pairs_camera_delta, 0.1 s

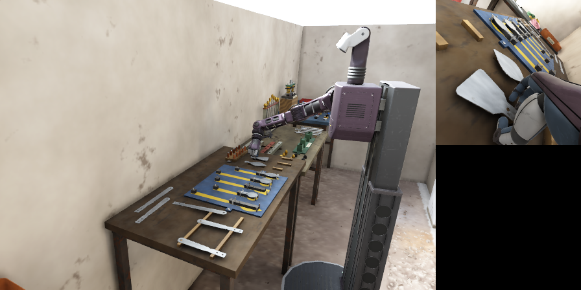R 227 83 1742, -3 96 27, -34 24 -91, 17, tips 14 18 91, 14 60 91, 5 36 63, -8 34 55, -18 32 50. Base. Camera 1462, 1 -95 -32

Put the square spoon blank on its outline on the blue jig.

position x=+0 y=+0 z=+0 rotation rx=+0.1 ry=+0.0 rz=+0.0 grip=-6 thumb thumb_x=+0 thumb_y=+6 thumb_z=-1 index index_x=+0 index_y=-5 index_z=+0 middle middle_x=+0 middle_y=+0 middle_z=+0 ring ring_x=+0 ring_y=+0 ring_z=-1 little little_x=+0 little_y=+0 little_z=+0 | base forward=+0 left=+0 turn_left=+0.0
